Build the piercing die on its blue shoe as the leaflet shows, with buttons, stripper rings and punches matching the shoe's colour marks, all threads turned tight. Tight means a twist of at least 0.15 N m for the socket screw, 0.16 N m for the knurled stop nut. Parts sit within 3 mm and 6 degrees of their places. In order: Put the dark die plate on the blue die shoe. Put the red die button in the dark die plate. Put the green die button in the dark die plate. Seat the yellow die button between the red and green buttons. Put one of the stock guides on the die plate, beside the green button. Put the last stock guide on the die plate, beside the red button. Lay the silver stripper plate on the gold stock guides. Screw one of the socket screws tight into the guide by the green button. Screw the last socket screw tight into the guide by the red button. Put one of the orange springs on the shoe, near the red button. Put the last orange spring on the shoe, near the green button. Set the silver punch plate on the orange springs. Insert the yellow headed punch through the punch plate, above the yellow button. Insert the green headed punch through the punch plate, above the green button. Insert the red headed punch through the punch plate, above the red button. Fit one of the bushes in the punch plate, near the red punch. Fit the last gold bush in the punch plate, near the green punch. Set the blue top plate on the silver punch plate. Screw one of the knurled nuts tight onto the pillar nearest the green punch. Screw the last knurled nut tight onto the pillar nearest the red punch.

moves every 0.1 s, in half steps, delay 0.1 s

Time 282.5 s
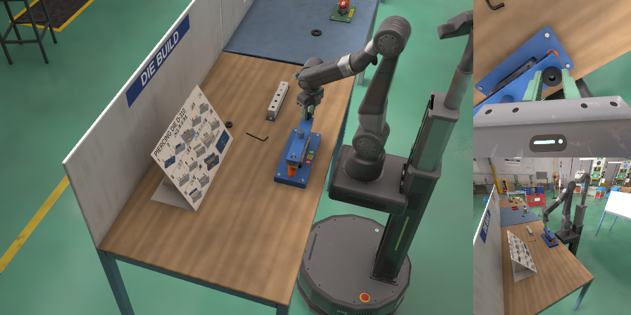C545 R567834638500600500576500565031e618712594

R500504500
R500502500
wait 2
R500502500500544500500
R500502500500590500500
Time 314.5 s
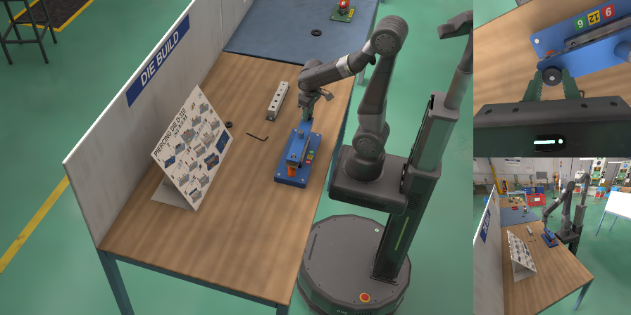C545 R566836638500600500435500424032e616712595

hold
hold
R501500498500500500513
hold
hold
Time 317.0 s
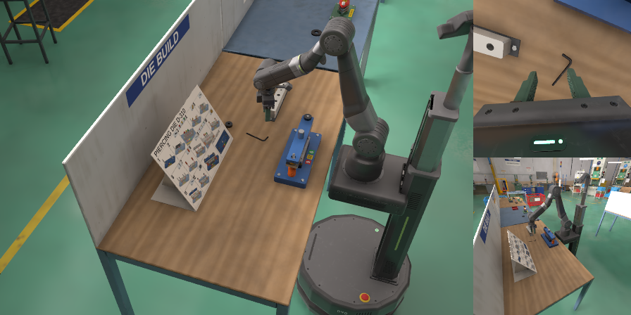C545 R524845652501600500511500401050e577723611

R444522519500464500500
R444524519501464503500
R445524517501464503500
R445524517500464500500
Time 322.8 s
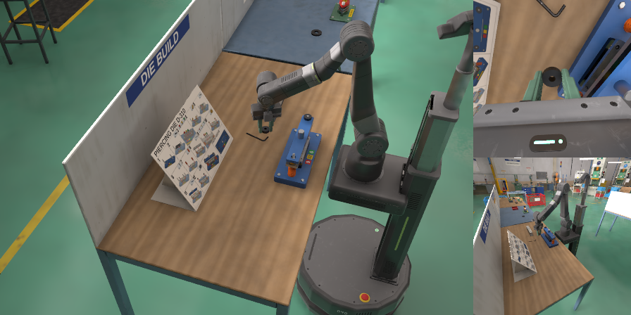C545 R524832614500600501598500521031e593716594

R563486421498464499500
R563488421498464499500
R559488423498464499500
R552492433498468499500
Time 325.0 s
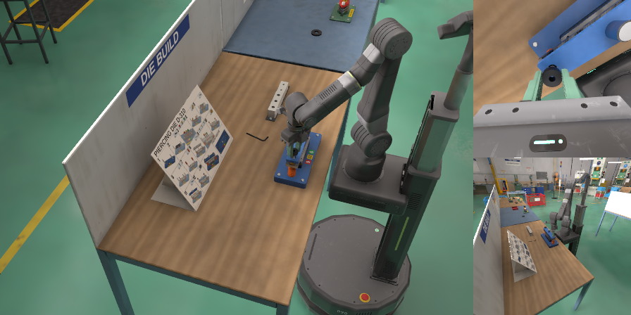C545 R547832583500600500576500564031e616712591

R502508501
R500512500
R500510500
R500508500
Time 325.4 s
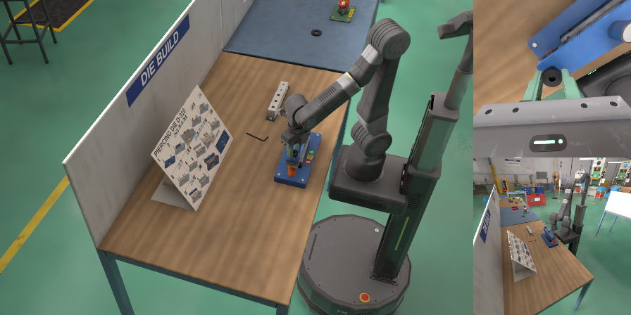C545 R547834583500600500576500564031e615712590

R500506500
R500504500
hold
hold
R500504500500544500500
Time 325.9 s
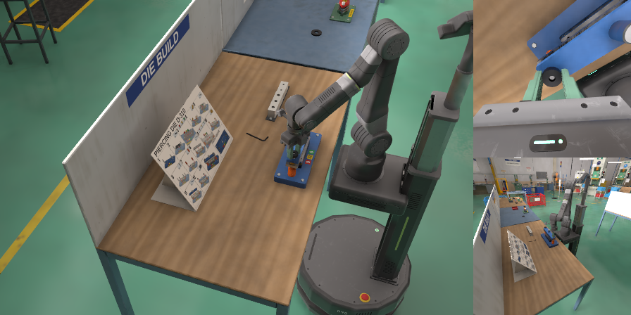C545 R547835583500600500576500564031e614712590

R500504500502590501500
R500504500502606501500
R500504500500608500500
R500502500500608500500
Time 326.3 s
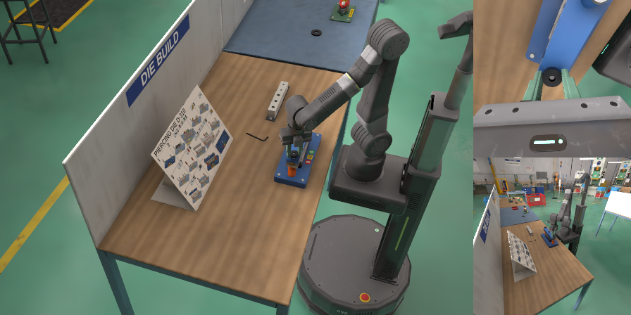C545 R547835583500600500600500508031e614712590

R498502499500608500500
R498502499500608500500
R498502499500608500500
R498502499500608500500
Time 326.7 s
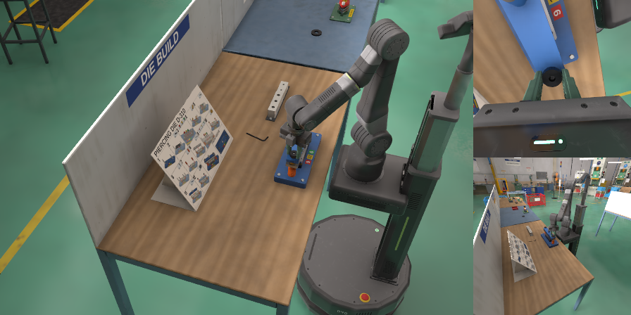C545 R548835583501600500574500433031e614713590

R498502499502608501500
R498502499502608501500
R498502499502610501500
R498502499500610500500
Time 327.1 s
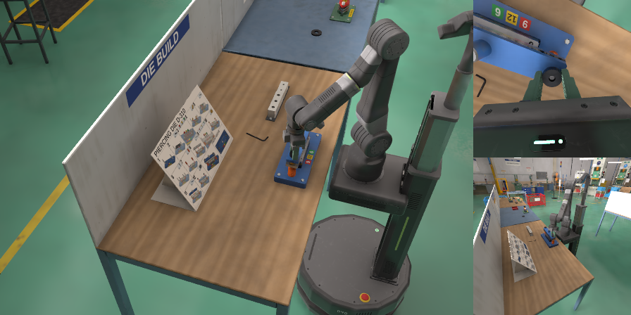C545 R548835583500600500503500400031e614713590

R498502499500608500500
R500502500502608501500
R500502500502608501500
R500502500502608501500
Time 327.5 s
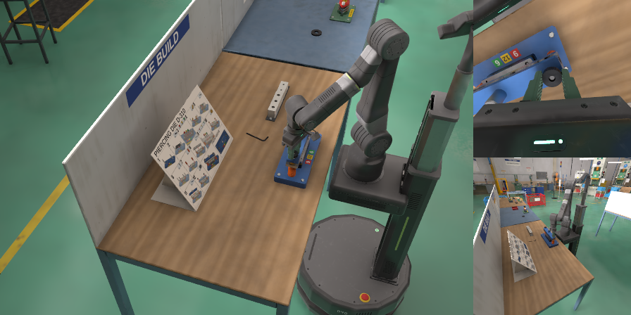C545 R548835583500600500429500429031e614712590

R500502500500608500500
R500502500500608500500
R500502500500608500500
R500502500500608500500
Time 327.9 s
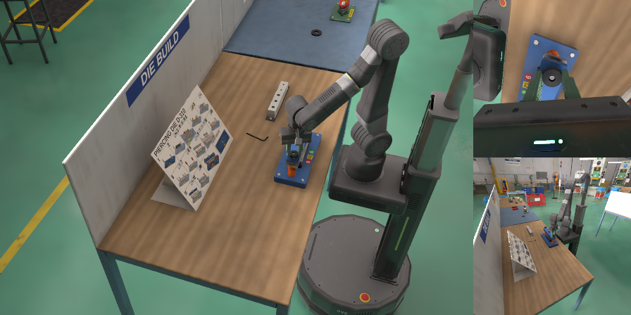C545 R548835583500600500400500502031e614712590

R500502500500610500500
R500502500500610500500
R500502500502600501511
R500502500502562501500
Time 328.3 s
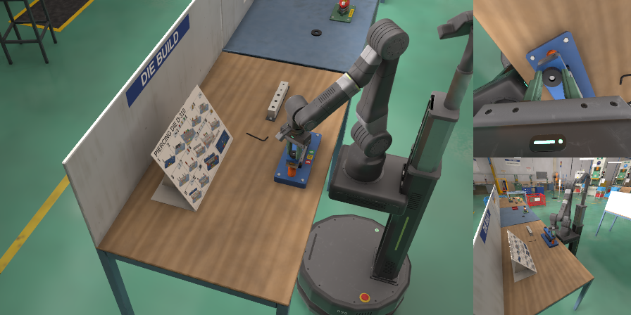C545 R547835583500600500432500574031e614712590

R500502500500524500500
R500500500
R500498500500498500500
R499502502500484500500
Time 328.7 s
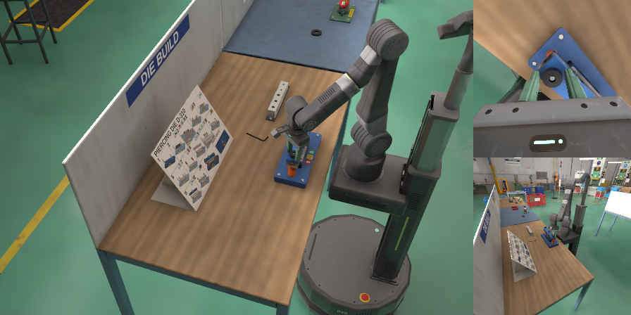C545 R547835583500600500447500585042e613713590

R499506502500464500500
R500504500500434500500
R500502500500406500500
R500500500500394500500
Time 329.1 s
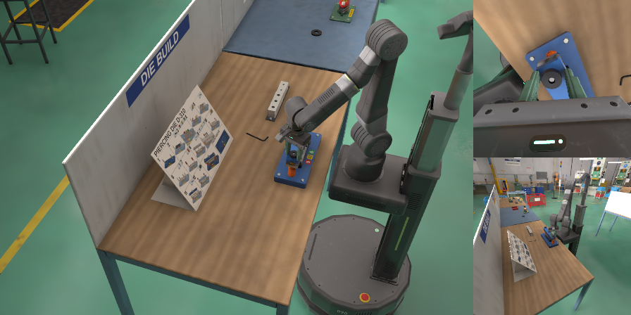C545 R547836583500600501414500551042e612713589

R500500500500392500500
R502500501500392500500
R501500503498392499500
R499498502498392499500
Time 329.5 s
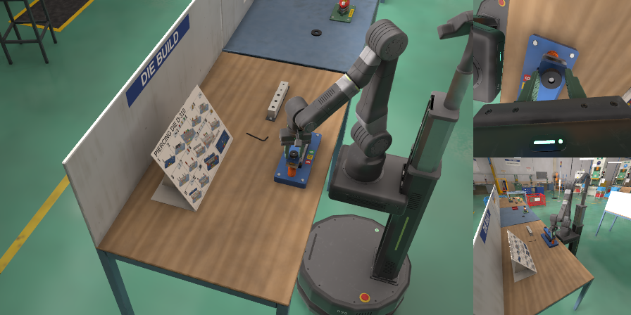C545 R547836583500600501402500482042e613713589

R500498500500394500500
R500500500500394500500
R502500501500392500500
R500500500500392500500
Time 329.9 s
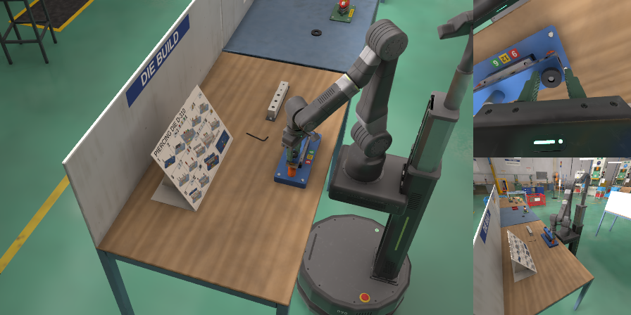C545 R547836583500600500454500411042e613713590

R500500500500392500500
R500500500500392500500
R502500501500392500500
R502500501500392500500
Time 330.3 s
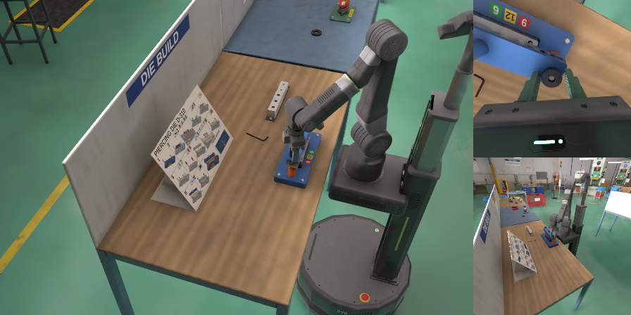C545 R547836583500600500524500403042e613713589

R500500500500392500500
R500500500500392500500
R502500501500392500500
R501498503500392500500
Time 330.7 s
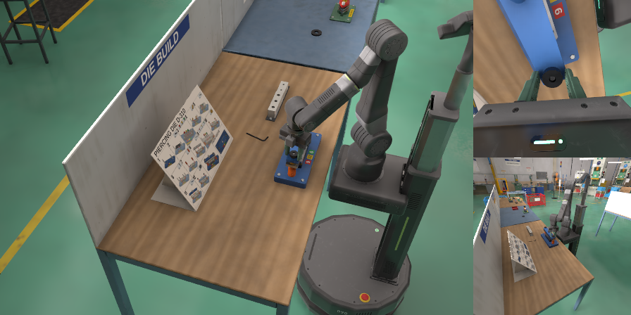C545 R547836583500600500587500451042e613713589

R499498502500392500500
R500500500500392500500
R500500500500394500500
R500500500500394500500
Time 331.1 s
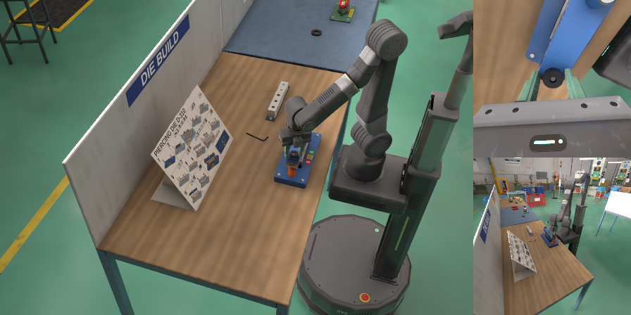C545 R547836583500600500595500530042e612713589

R500500500500392500500
R502500501500392500500
R502500501500392500500
R500500500500392500500
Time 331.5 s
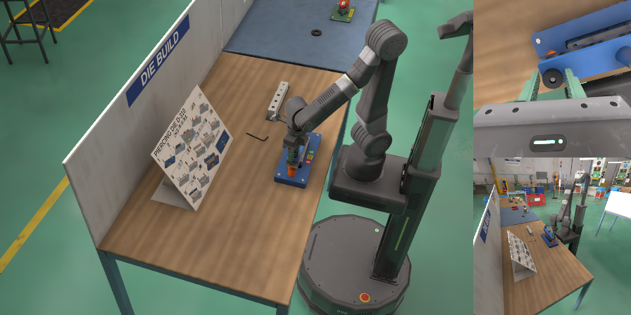C545 R547836583500600500544499590042e612713589

R500500500500400500500
R499498502500438500500
R501498503500478500500
hold
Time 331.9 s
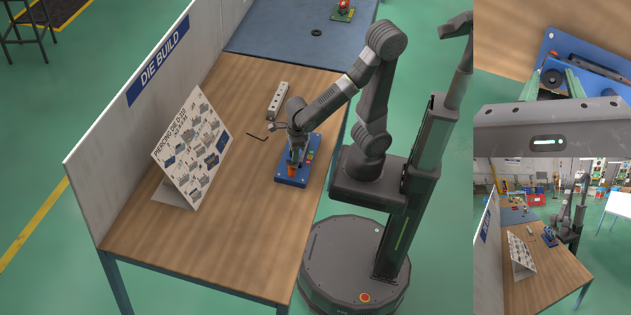C545 R547836583500600501487499599042e612713589

R500500500500500500460
R500500500500500500460
R500500500500500500460
R500500500500500500468
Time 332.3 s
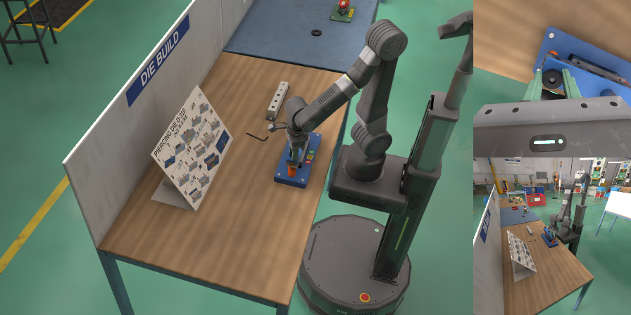C545 R547836583500600501486499599031e612713589

hold
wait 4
R500500500499548502500
R500500500499594502500
R500500500500608500500
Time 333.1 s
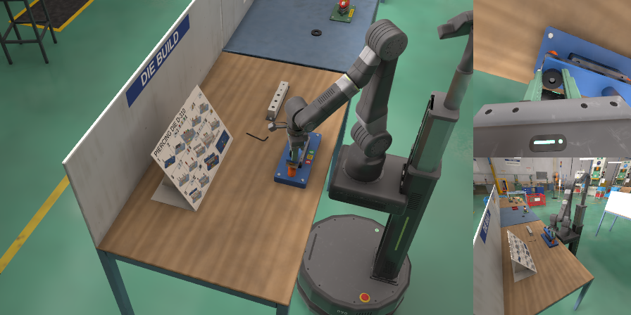C545 R547836583500600501501499600031e612713589

R500500500500610500500
R501500498499612502500
R501500498500610500500
R499500497500610500500
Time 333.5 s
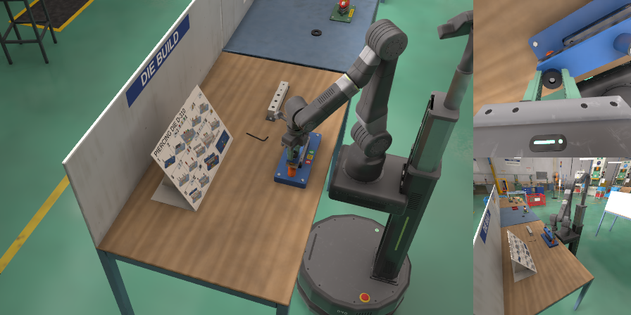C545 R547836584500600500574500567031e613713589

R499500497499612502500
R499500497500612500500
R499500497500610500500
R498500496499610502500
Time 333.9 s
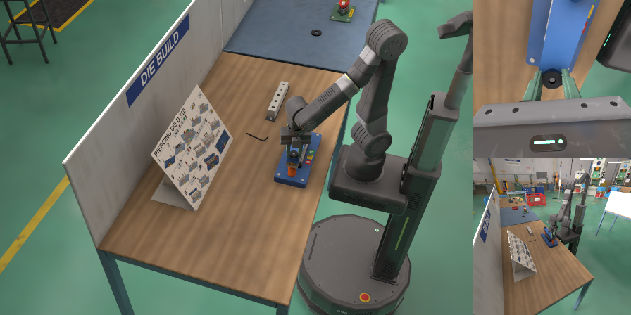C545 R548836584501600500598500479031e612713589

R497498498500610500500
R497498498502610501500
R497498498501612503500
R497498498501612503500
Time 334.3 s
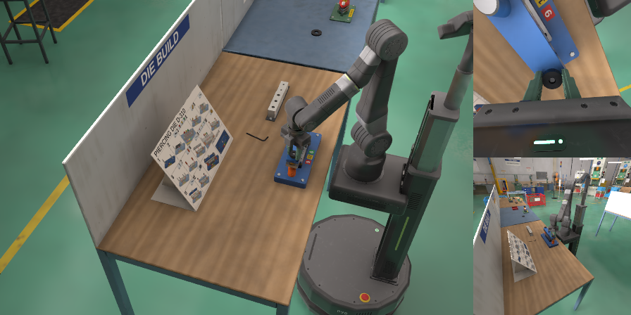C545 R548836584501600501551500414031e612713589

R496498500501610503500
R496498500501610503500
R496498500501610503500
R496498500502610501500
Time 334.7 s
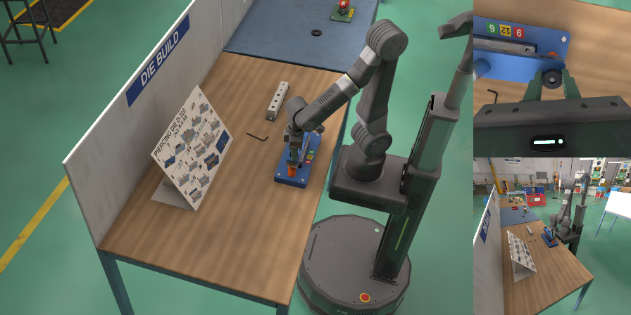C545 R548836583501600500480500402031e613713589

R495498502502612501500
R495498502502612501500
R496498502502610501500
R496498502502610501500
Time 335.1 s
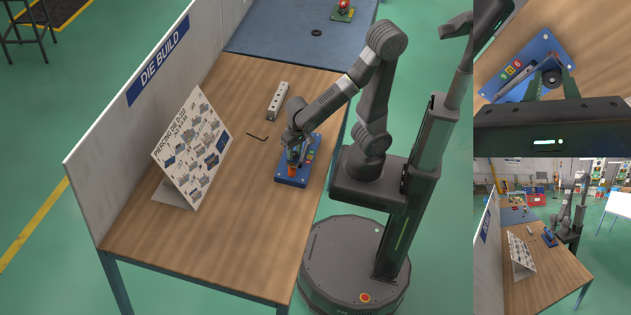C545 R548837583500600500414500450031e612713589

R496498502502610501500
R498498503502610501500
R498498503502610501500
R499498502500612500500
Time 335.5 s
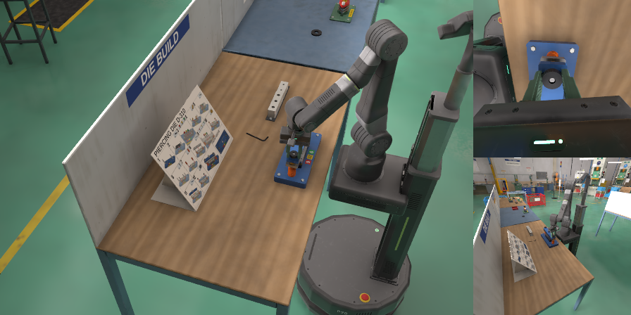C545 R547837583500600500405500530031e612713589

R499498502500604500511
R499498502502564501500
R499498502502522501500
R499498502500504500500
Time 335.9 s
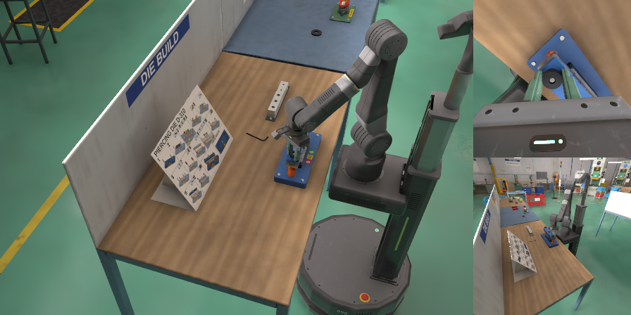C545 R547837583500600500447500585031e612713589

hold
R502498501
R502498501500492500500
R502500501500452500500
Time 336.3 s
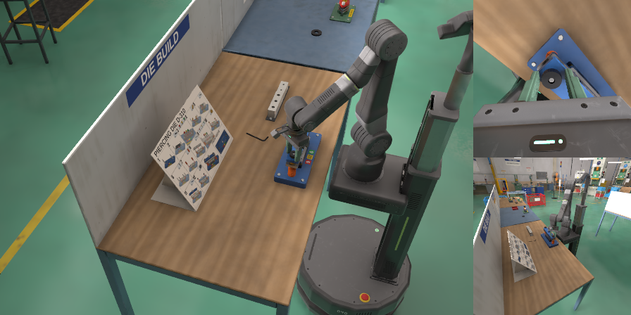C545 R547836583500600500447500585042e612713589

R500500500500412500500
R500500500500394500500
R500500500500390500500
R502500501500390500500
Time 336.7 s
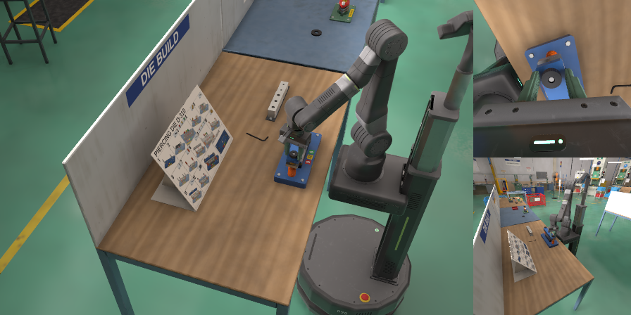C545 R547836583500600500411500545042e613713589

R502500501500390500500
R500500500500388500500
R500500500500388500500
R500498500501390498500
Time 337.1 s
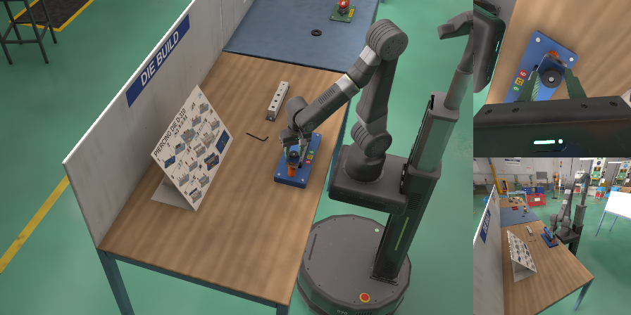C545 R547836583500600500411500454042e613713589

R502498501501390498500
R501500503498390499500
R499500502498390499500
R500500500500390500500
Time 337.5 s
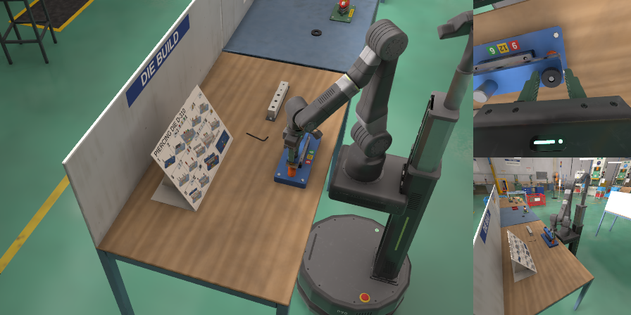C545 R547836583500600500475500403042e612713589

R500500500500390500500
R502500501500390500500
R500500500500388500500
R500500500500388500500
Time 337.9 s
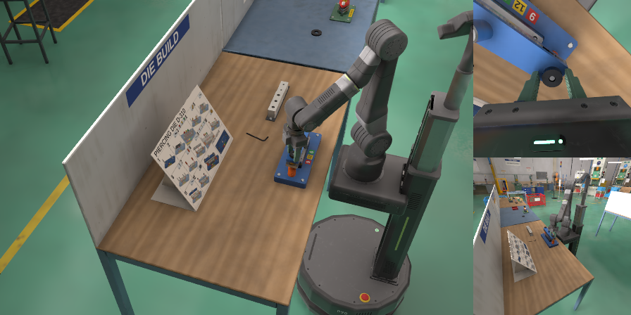C545 R547836583500600500546500411042e612713589

R500500500500390500500
R502498501500390500500
R502498501500390500500
R500500500500390500500
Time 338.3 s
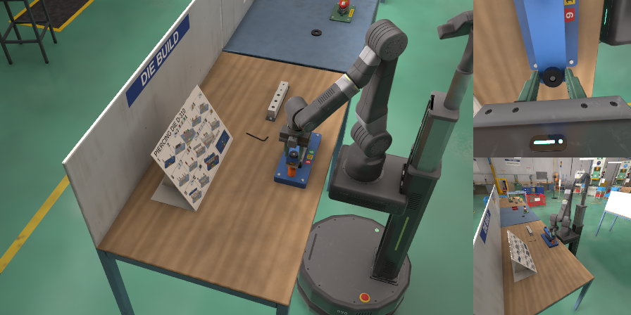C545 R547836583500600500597500475042e613713589

R499500502500390500500
R499500502500390500500
R502500501500388500500
R500500500500388500500
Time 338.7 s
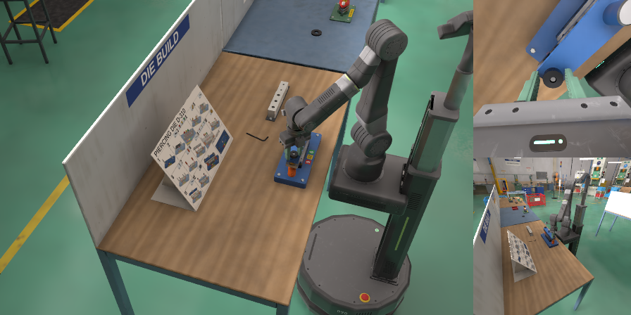C545 R547836583500600500584500555042e612713589

R500498500500390500500
R500500500500390500500
R502500501500398500500
R502500501500436500500
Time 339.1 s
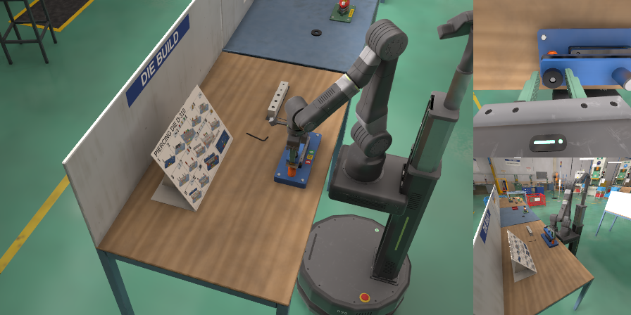C545 R547836583500600500515500599042e612713589

hold
R500500500500496500500
R500500500500500500460
R499498502500500500460
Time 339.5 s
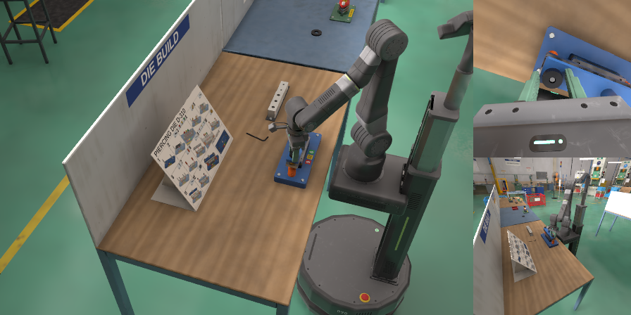C545 R547836583500600500486499599042e613713589

R501498503500500500460
R502500501
hold
R500500500500500500469
